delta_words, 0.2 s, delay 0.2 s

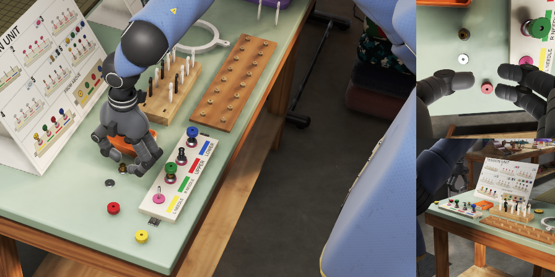R -118 1118 1077, 1 100 0, 88 -1 -48, 27, tips 0 -26 158, 15 24 160, -15 24 160. Base. Camera 2071, 4 69 72, 100 -6 0

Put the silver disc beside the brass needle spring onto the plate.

R left 44 down 35 away 21 ccw 8 tipleft 1 open 1t500500500i500499500m500500500
